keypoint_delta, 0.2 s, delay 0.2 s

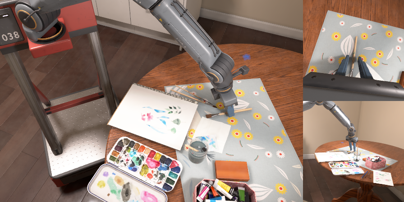R 303 868 626, 34 94 7, 20 0 -98, 36. Camera 897, -1 79 61, 100 1 0

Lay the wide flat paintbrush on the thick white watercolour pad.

R507513502502500499502499499
